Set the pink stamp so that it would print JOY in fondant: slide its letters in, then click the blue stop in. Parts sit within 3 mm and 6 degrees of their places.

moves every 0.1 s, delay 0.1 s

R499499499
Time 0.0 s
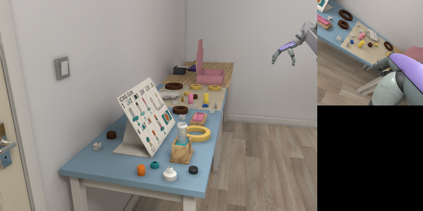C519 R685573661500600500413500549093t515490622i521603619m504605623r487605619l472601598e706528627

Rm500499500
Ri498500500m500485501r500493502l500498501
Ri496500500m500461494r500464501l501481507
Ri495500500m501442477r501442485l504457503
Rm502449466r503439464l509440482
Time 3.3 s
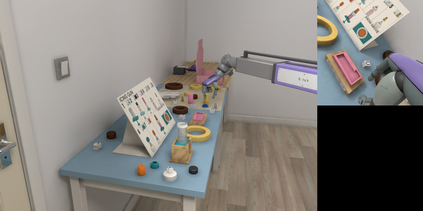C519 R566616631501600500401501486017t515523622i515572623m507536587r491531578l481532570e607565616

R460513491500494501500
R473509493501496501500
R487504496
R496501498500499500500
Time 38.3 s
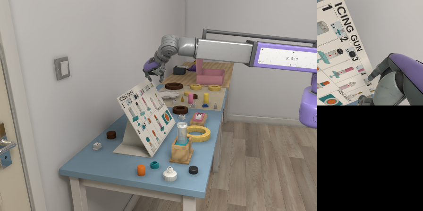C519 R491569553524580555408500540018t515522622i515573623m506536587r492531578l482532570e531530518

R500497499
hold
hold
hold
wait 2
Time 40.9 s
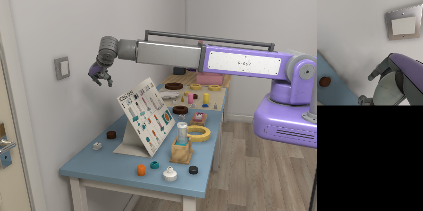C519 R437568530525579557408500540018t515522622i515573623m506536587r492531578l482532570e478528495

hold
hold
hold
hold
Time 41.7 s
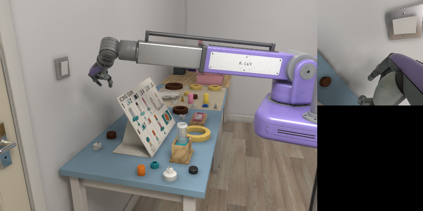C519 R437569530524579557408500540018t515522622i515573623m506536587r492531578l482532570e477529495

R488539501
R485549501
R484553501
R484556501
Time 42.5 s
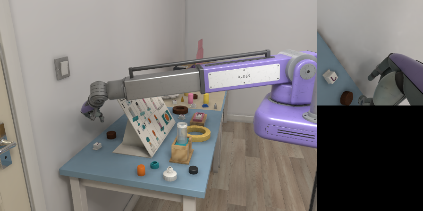C519 R424611530525578557408500540018t515522622i515573623m506536587r492531578l482532570e465564494

R490546500
R493534500
R496521501
R499508501
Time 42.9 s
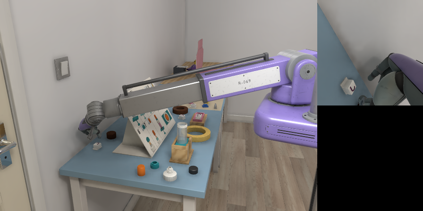C519 R420629530525579557408500540018t515522622i515573623m506536587r492531578l482532570e460581494

hold
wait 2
R501499500
R501501502
R502504505
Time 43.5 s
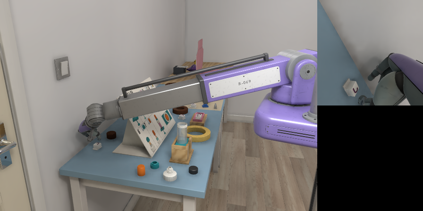C519 R420631530524579557408500540018t515522622i515573623m506536587r492531578l482532570e459583495

R502509510500501500500
R503515514500502500500
R502518515499502500500
R502517511
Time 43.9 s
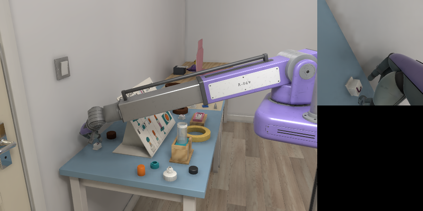C519 R420636535526579556409500541018t515522622i515573623m506536587r492531578l482532570e459587497

R502514506500501500500t500503500i500498500
R502509502t500505500i500496500
R501504501
Rt500504500i500496500
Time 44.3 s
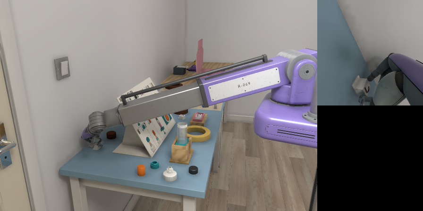C519 R420642537526579556410500543013t515525622i516571623m506536587r492531578l482532570e458592500

Rt500504500i500496500
Rt500504500i500495500
Rt500504500i500495499
Rt500503499
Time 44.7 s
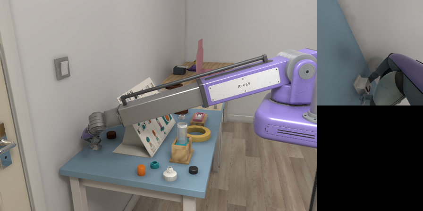C519 R420642537526579556409500543008t515528622i515567623m506536587r492531578l482532570e458593500

Rt501509497i501491499m500499497r500500497l501500498
Rt501515494i502486497m500498496r500499496l502499496
Ri502485497m500498496r500499496
Rt501514495i502484496m500498496r500499496l502499496
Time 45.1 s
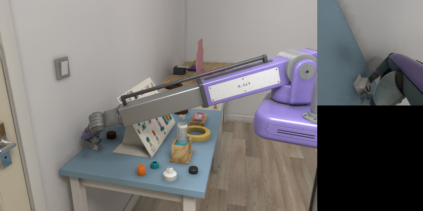C519 R420642537526579556409500543006t515530621i515566623m506535584r492530575l482532567e458593500

Rm500498496r500499496l501499496
R501498500m500499496r500499496
Rm501499496r500499496l501500496
R501498500i502485497m501499496r500499496l501500496
Rm500499496r500499496
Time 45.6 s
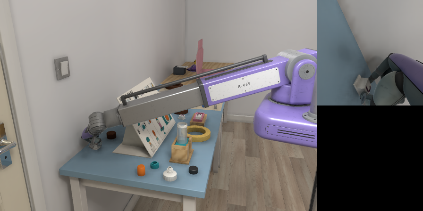C519 R420642537526579556409500543005t515530621i515565623m506533579r492529571l483530562e458593500

Rm500499496r500499496l500500497
R501497500m500499496r500500496
R501493500
R502486500m500500497l500501499
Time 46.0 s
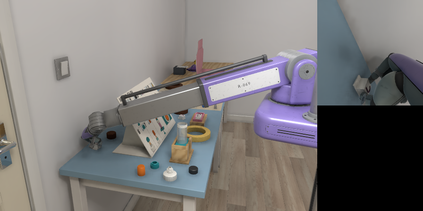C519 R420641537526579556409500543004t515529622i515564623m507532574r492528566l483530558e458592500

R504474501500501500500r499501498
R507461502500503500500
R510451502500505500500m500501498r499500498l501500500
R513444503500506500500
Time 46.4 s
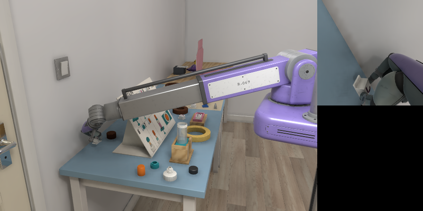C519 R421632537527579555410500544004t515529622i515564623m507532572r492529564l483531557e459584500

R515441503500506500500
R516439504500507500500
R516440504500507500500
R516440504501507500500
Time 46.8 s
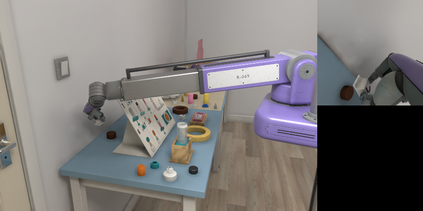C519 R427608538532579552414500552005t515529622i515564623m507533570r492528564l483531556e462563500

R518440506501508500500
R520443508500508500500
R525447512500509499500
R531453515501509499500
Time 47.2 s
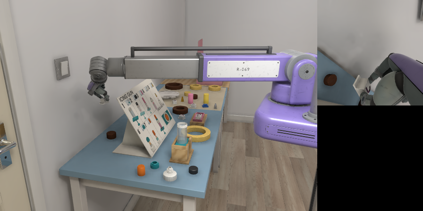C519 R434584541537580548420500561005t515529622i515564623m507533570r492528564l483531556e465542502

R537464519501510500500
R543476521500511500500
R549488524500512499500
R553495526500512499500
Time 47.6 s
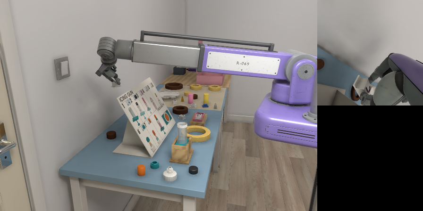C519 R449569548543579543430500571005t515529622i515564623m507533570r492528564l483531556e474529508

R554502528500512499500
R553507529500513500500
R550514530501513500500
R548520531501513499500
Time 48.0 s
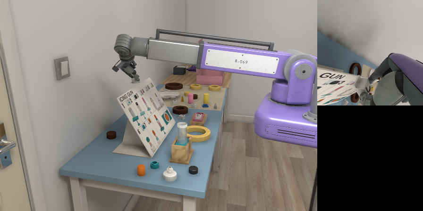C519 R470569560550579534443500582005t515529622i515564623m507533570r492528564l483531556e488530518

R546524532500513499500
R547526533500513500500
R547527533500513500500
R546527532500513500500
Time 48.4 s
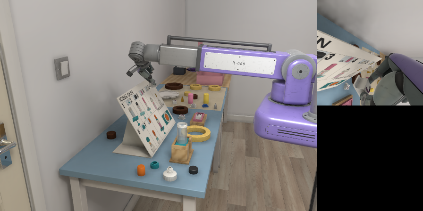C519 R489578573556579525460500591005t515529622i515564623m507533570r492528564l483531556e500538530

R546527532500513499500
R546527532500513499500
R546526533500513500500
R546526533500513500500
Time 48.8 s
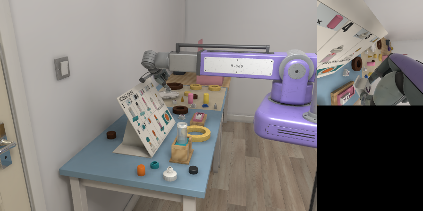C519 R508590586560579514477500597005t515529622i515564623m507533570r492528564l483531556e511547544

R546526532501513500500
R545527532501513500500
R545527532500513500500
R546527533500513500500
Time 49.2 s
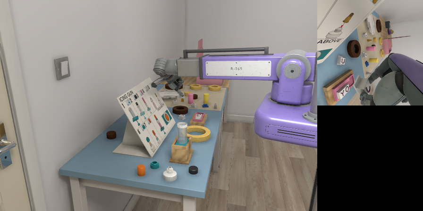C519 R527601600561579502496500600005t515529622i515564623m507533570r492528564l483531556e522557558

R545527532500512500500
R543528533500512500500
R538530532501511500500
R532533531501510500500
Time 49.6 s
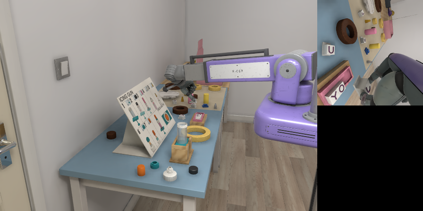C519 R545613613560579490515501599005t515529622i515564623m507533570r492528564l483531556e532566574

R522533525500508500500
R514531519500505500500
R507522510500502500500
R503513503
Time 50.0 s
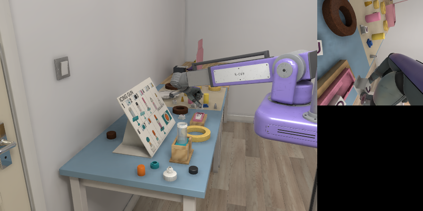C519 R555626624559579483527501596005t515529622i515564623m507533570r492528564l483531556e537578587

R500505500501500501500
hold
R500499500
R501500500500500500500
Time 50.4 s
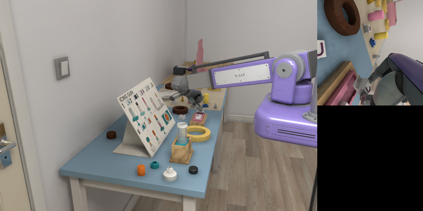C519 R555630625558579483527500596005t515529622i515564623m507533570r492528564l483531556e538581588

hold
R500499500
hold
R499499499
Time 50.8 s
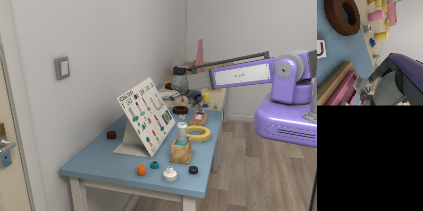C519 R555630625558579483527500596005t515529622i515564623m507533570r492528564l483531556e538581588

hold
hold
hold
R501501500499500498500
R500504501498501494500
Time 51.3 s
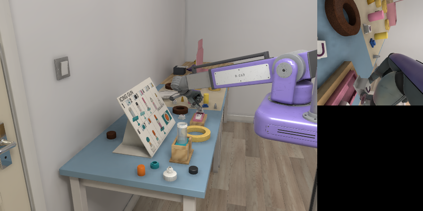C519 R555630625558579483527500596005t515529622i515564623m507533570r492528564l483531556e537581588

R500506501498502491500
R500506501498501492500
R500505500
R500504500499500498500
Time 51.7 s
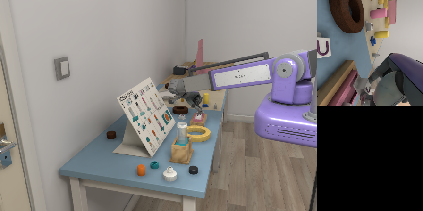C519 R555632625566573480529500596005t515529622i515564623m507533570r492528564l483531556e533585590

R500503500
R500502500
R499501500
R499501500501500502500
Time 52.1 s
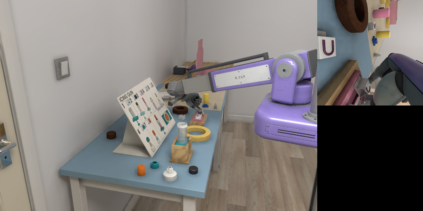C519 R555634625567571480529500596005t515529622i515564623m507533570r492528564l483531556e532587591

R501501500502500505500
R503501499503500508500
R503501498503500509500
R503501499502500506500
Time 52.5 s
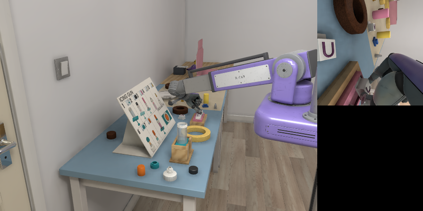C519 R554634625563576481529500596005t515529622i515564623m507533570r492528564l483531556e535586590

R502501499501500503500
R501501499
R500501497
R500501496
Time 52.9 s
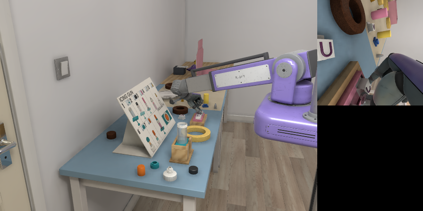C519 R555635625558580483529500596005t515529622i515564623m507533570r492528564l483531556e537585588

R500500496
hold
hold
R500501499t503514496i502487497l500500501
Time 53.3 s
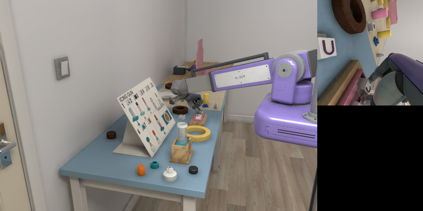C519 R555635623558580483529499596005t515529621i515564623m507533570r492528564l483531556e537585587

Rt501507498i501494499
Rt500499500i500501500r501500500l501500500
Rr501500500l501500500
Ri500501500r500500499
Rt501500500i500501500r499500500
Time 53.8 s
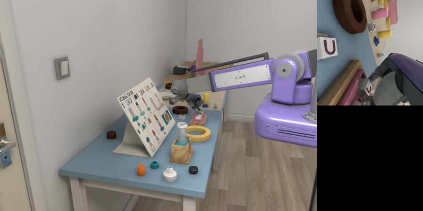C519 R554635623558580483529500596008t514527622i515566623m507533570r493528564l483531556e537586587

R501499500t501499500i500501500
Rt500495500i499505500m500500502r500500501l500500502
Rt500495500i500506500m500500506r500500505l500499505
Ri500504500m500500509r500502509l500500507
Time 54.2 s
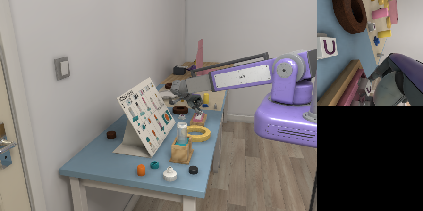C519 R555635623558580483529500596011t515525622i515569623m507533571r492528565l483531557e537586587

Rt500496500m499502508r499501506l500501510
Rt501496501m499501505r499501504
Rt501495501m500501503r500501503l500500503
R501496499m500501503r500501503l500501502
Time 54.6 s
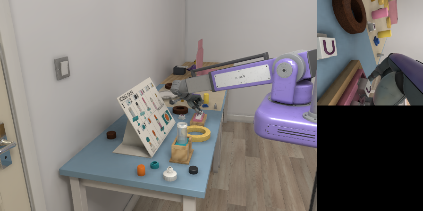C519 R555635623558580483529500596014t515524621i515572623m506534580r491530574l482531566e537585587

R501490500t501495501m500501503r500501503l500501502
R503486505502500506500t501495501m500501503l500501502
R507487512505500515500t500499500m500501503r500501502l500501502
R511491518508500523500t500503500m500501503l500501503
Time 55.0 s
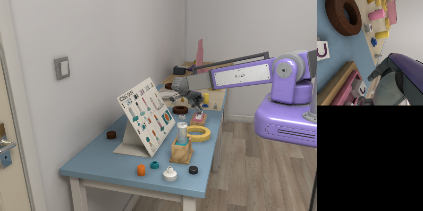C519 R555631625553583484529500596019t516519622i515572623m507535583r492531577l482532568e538582588

R513494523509500528500m500501503
R513499523510500528500
R511503519509500526500l500500501
R508508511508499521500
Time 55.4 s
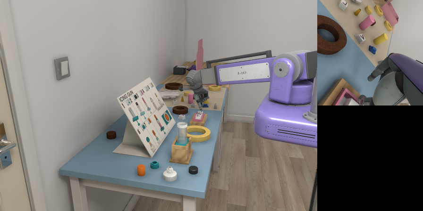C519 R558631634519598494529500596016t516522622i515572623m507536587r492532578l482533570e556575590

R504511501505500514500
R500510492503500508500
R496505487
R495501485
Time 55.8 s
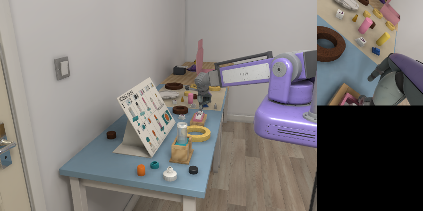C519 R559635634501600500529500596016t516523622i515572623m507536587r492532578l482533570e567577587

R496500486
R497500489
R498500492
R499498497t500501500
